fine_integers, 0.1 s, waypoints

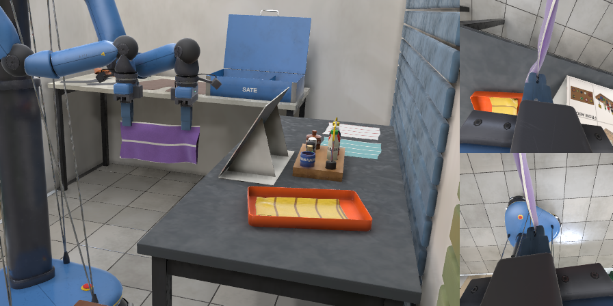R 402 163 209, 1 0 -100, 65 -76 0, 2. L 544 284 210, 0 0 -100, -65 76 0, 2. Base. Camera 1708 -577 568, -71 64 -29, 66 75 4
40174,16346,20894,-29482,-10809,-94,246,54379,28402,21005,-10835,29472,73,228,0,0,0

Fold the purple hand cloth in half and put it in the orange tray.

40371,16403,20809,-29506,-10828,-29,107,54595,28507,20898,-10912,29467,26,105,1962,931,16
